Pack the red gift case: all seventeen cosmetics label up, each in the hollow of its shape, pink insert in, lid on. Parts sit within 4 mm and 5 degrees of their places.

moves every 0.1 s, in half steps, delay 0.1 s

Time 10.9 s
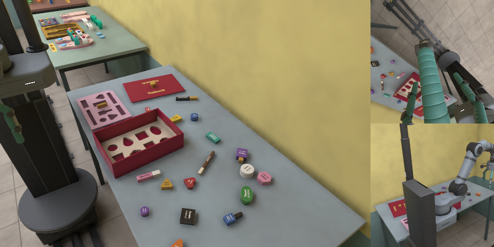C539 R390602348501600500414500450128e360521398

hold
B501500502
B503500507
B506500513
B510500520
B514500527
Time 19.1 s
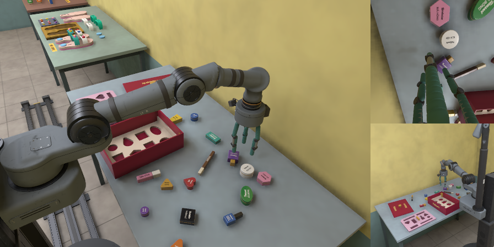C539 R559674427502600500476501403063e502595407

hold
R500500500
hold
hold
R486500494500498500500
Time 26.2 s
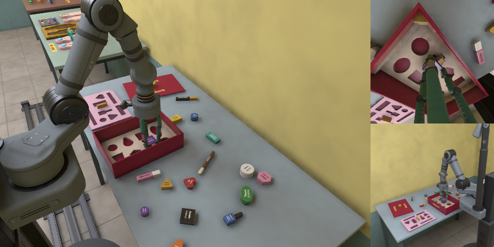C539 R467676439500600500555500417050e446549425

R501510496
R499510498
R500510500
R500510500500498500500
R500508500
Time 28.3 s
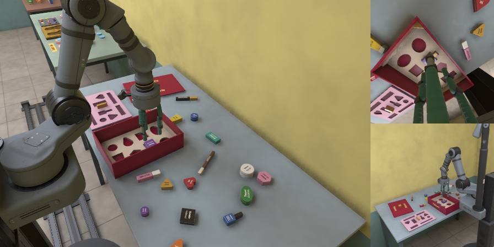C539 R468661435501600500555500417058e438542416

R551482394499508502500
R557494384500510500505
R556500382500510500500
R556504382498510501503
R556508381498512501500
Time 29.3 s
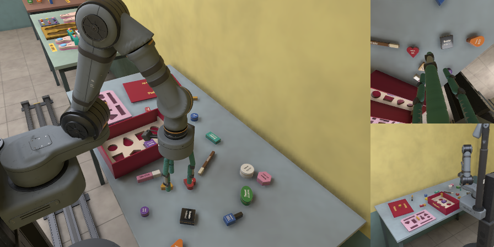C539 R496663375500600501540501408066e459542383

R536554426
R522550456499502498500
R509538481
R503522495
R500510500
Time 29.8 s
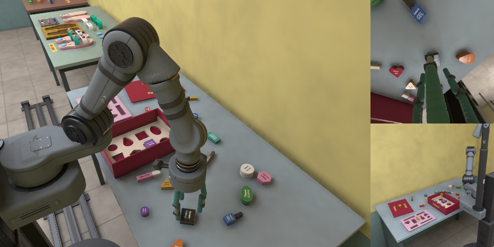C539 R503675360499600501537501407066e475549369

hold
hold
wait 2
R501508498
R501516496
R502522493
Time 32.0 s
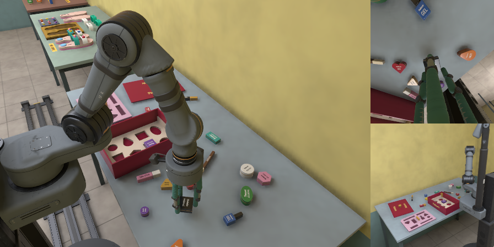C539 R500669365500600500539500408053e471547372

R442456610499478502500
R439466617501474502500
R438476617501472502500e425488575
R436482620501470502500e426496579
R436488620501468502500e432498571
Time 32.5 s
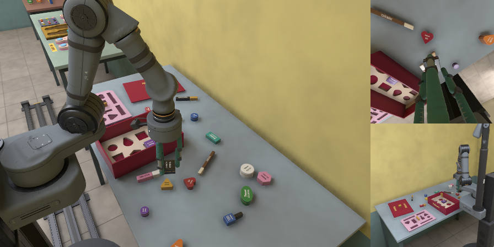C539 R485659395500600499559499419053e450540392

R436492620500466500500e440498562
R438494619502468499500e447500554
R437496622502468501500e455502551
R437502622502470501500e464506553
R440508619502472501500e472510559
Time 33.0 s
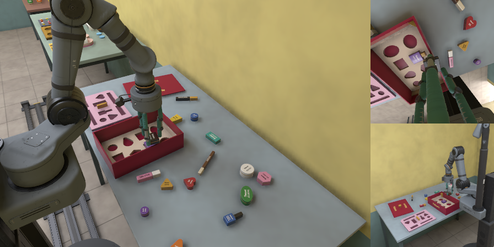C539 R470657424500600499579499438053e434540409

R443524614502476501500
R448542604502482501500
R461562577502488499500
R475570549504492499500
R491556524
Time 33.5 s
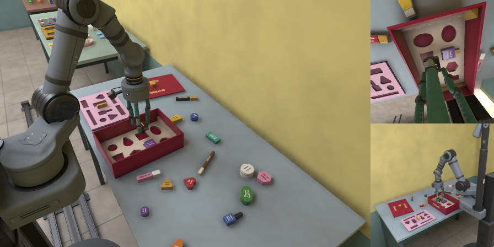C539 R455666452500600498589499455053e430545428

R498536507
R502518499
hold
hold
hold
hold
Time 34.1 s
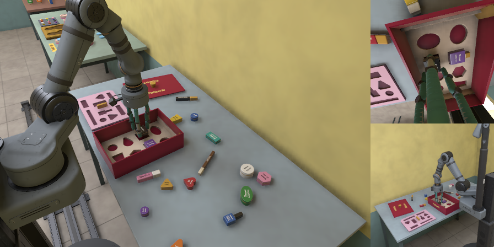C539 R454675455500600500590500456053e434550434

R502502499
R502506499
R501508498
R501508496
R501508496
R501510498
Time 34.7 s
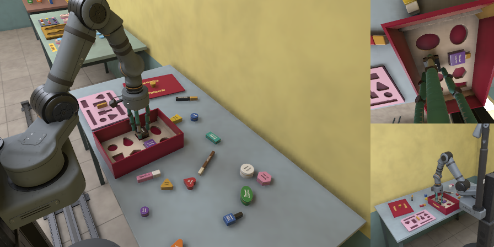C539 R454676455500600500590500456053e435551435

R500510500
R500510500
R500510500
R500508500
R501506502
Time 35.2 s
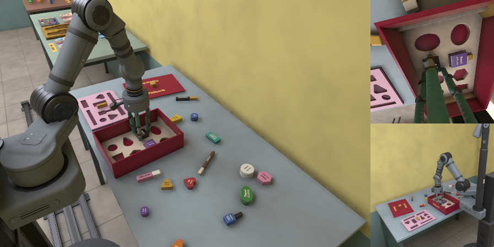C539 R454679455500600500590500456053e436552436

hold
R500500500
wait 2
R500500500500502500510
R500500500500502500509
hold
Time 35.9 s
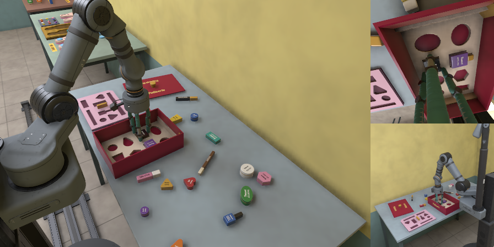C539 R455680455500600500590500456055e437553436

hold
R500494500
R500482500
R500468500
R502456501
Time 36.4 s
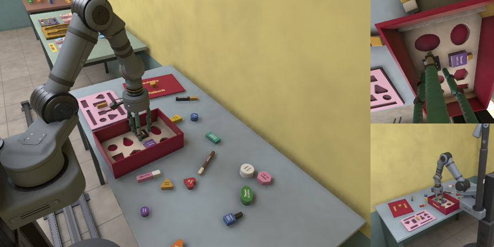C539 R455678455500600500589500455062e436552435

R511440509500498500500
R526426523
R550428541500498500495
R573442561499496502500
R592466576499494502490
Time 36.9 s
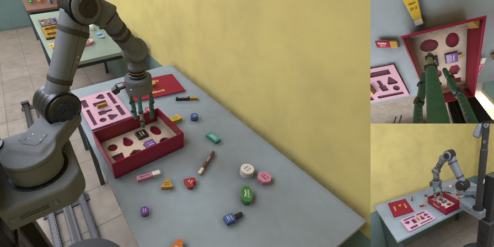C539 R460661459501600501590499457062e432546429

R601490584500492500500
R599514583500492500500
R593536578502494499500
R576558565502496499500
R551572543
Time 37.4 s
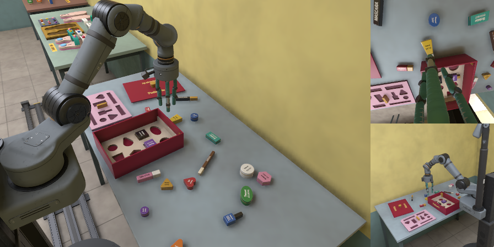C539 R485660480499600499593500462052e451560441

R526566523503498497500
R512546511503498497500
R503528503
R502514501
hold
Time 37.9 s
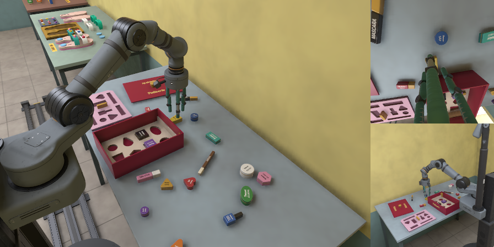C539 R492674486500600499593500464052e458572447

hold
hold
hold
R498510499500496500500
R497520497500494500500
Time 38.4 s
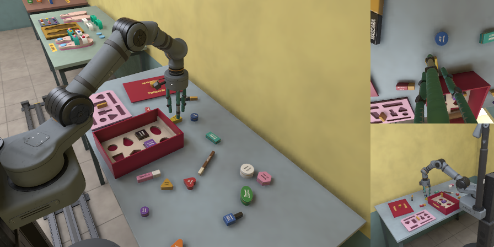C539 R492674486500600500593500464052e458572447

R497526497500494500500
R498526499
R498522499
R500516500500500500483
R500508500
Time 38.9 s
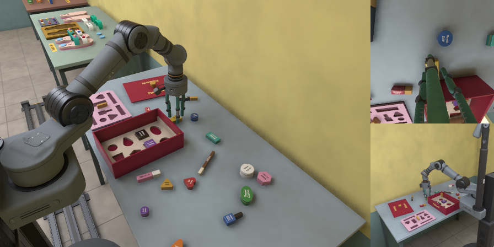C539 R491681485500600500594500467052e459575448

hold
hold
hold
hold
R500498500500500500494
R500486500
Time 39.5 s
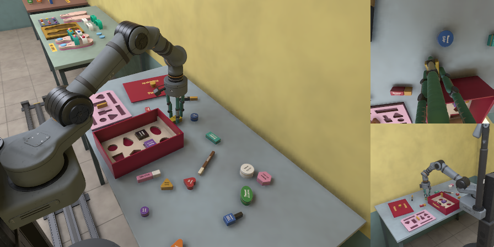C539 R491681485500600500594500467039e459575448

R502470499
R502440499
R500414500
R497402497500498500500
R493406492
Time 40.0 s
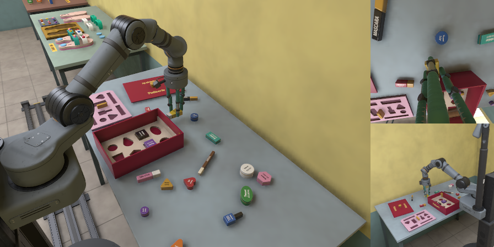C539 R492672485500600500594500467039e457569446

R487432483498494501500e477464478
R477462473499488502500e473468479
R462486457499480502500e467462473
R448496440498470501500e459450462
R432498422498452501500
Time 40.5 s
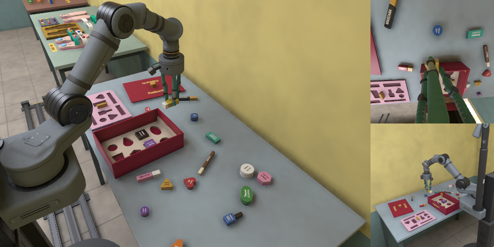C539 R488654481500600501596500474039e450558439

R422498409498438501500
R416500402499428502500
R415500400497424503500
R415502400497422503500
R419506406497424503500
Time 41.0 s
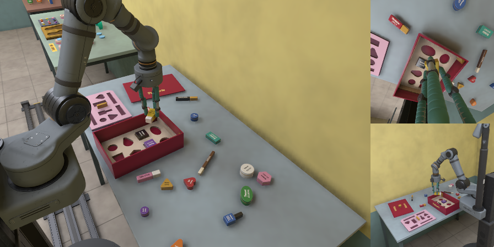C539 R466654456501600501595499532039e435542422

R439508429496444501500
R461508453496466501500
R474508468497478503500
R477508472499480502500e482498489
R476508470501478502500e466500500
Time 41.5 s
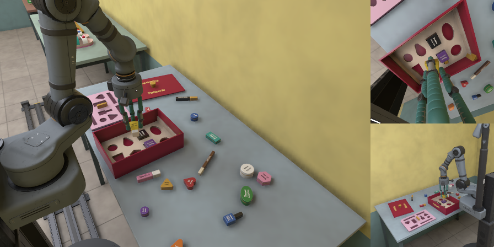C539 R451656439500600500570500571039e425538410

R472508469500478500500e452500508
R470514470498480499500e450504515
R469524466498480499500e459508517
R467530462498480499500e470510511
R467532462498482499500e476512505
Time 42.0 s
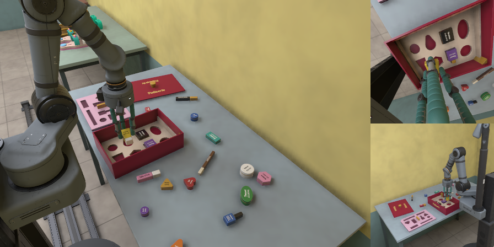C539 R444659431499600501555500583039e415538412

R471544465498484501500e495520506
R474560470498486501500e520528511
R483556480499492498500e526530511
R493540492e522522510
R499520498e512512507
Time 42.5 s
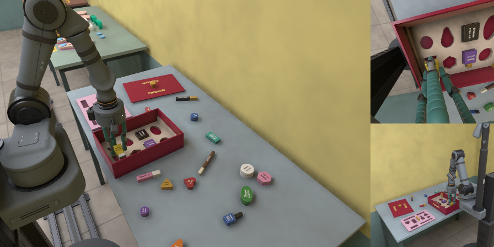C539 R437672423500600500544500590039e416544414

Re501506504
hold
hold
hold
hold
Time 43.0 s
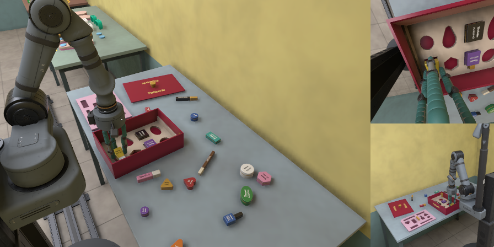C539 R437675423500600500544500590039e418546414

R499504498
R499506498e501506496
R501508498e499508496
R501508498e502508499
R502510499500498500500e504512499
R500510500e499510498
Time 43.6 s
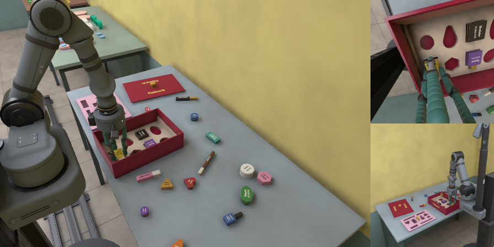C539 R437676422500600500544500590039e418547414

R500508500e500510500
R500510500e498512499
R500510500
R500508500
hold
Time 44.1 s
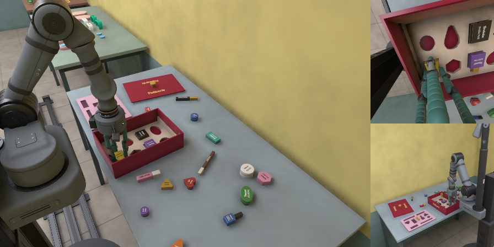C539 R437679422500600500543500590039e418550414

R500502500
hold
hold
R500500500500500500510
hold
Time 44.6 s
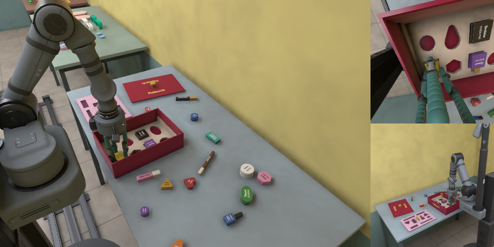C539 R437680422500600500543500590039e419551414

hold
hold
hold
R500490500
R500478500
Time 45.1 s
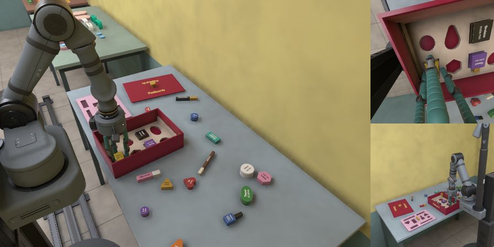C539 R437680422500600500543500590049e419551414

R502462499
R503450497500502500500e453476475
R509438487500506500500e446474466
R517426472500510500500
R533442452501520502500
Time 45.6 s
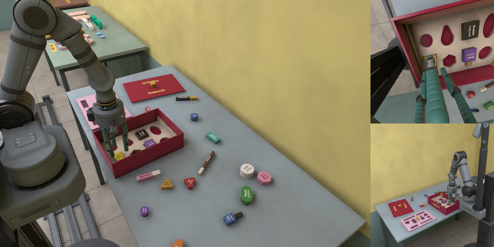C539 R438669421500600501545499590049e409545409

R547468433499532502500
R559488411499548502500
R567498396498564501503
R572502388498576501503
R572504388498580501500
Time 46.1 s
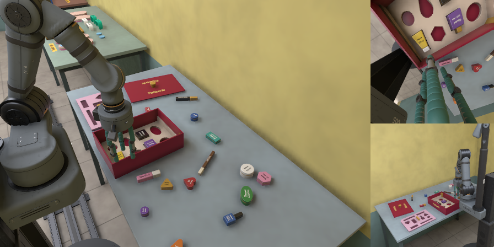C539 R451660401500600501573499568049e413541401

R573506390498584501500
R572506392496586499500
R572508392496586499500e567524452
R572510392498586499500e569530445
R573512390498584499500e572534440
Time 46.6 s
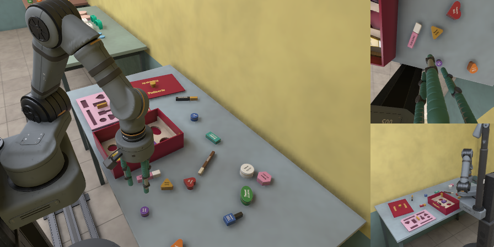C539 R468661375499600501600501505052e432546389

R574514387498580499500
R571520390498574499500
R568526395498564499500
R560532410498548499500
R549536428499532498500
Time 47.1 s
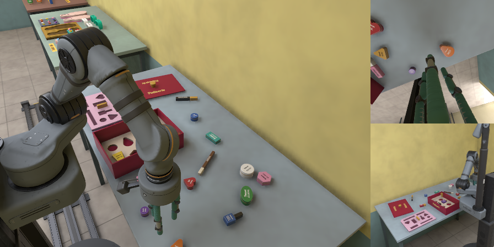C539 R488666342499600501573501432052e452556371

R532534455499518498500
R516528478497508497500
R509518495497502497500
R502508501
R502502499
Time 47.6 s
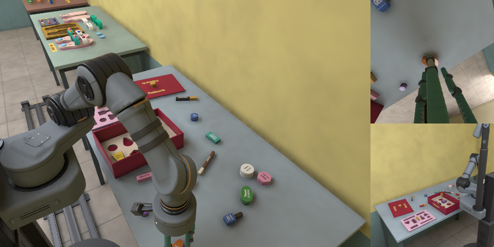C539 R495674330499600500560501420052e461564361

hold
hold
hold
R500510500
R501520498500502500500
